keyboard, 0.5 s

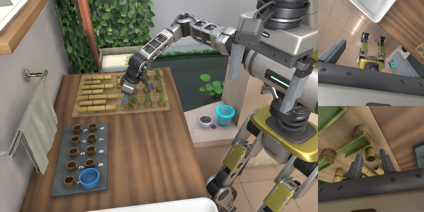R -160 696 891, -33 94 8, -22 0 -97, 40. L 176 268 374, 0 100 0, -53 0 85, 110. Base. Camera 748, -1 64 77, 100 2 0

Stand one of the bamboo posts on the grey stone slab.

R> x33
